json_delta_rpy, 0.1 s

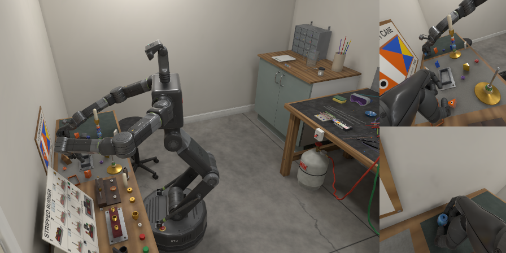R 709 -80 857, 27 30 -91, 82 -57 5, 19, tips 16 23 106, 17 71 108, 6 44 74, -11 40 66, -22 39 60. L 465 307 983, -31 -14 -94, -42 91 0, 13, tips 17 -27 106, 17 -67 107, 7 -43 74, -10 -40 66, -21 -39 60. Base. Camera -12 1637 1943, -7 -86 -51, -100 9 -1

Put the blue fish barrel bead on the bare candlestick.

{}
